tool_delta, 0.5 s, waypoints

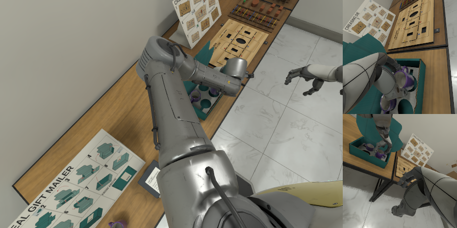R 528 615 392, 0 100 0, -61 0 79, 66, tips 12 10 134, 25 92 136, 6 92 136, -11 43 71. L 212 722 481, -9 98 -17, 11 -16 -98, 48, tips 13 -19 134, 26 -84 135, 7 -84 135, -11 -47 60. Base. Camera 1548, -4 91 41, 100 4 0

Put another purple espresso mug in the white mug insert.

R500500500500500500501t500499500i500500500m500500500r500500500 L501495529501500500486t499472493i498517497m500514497 B500500500
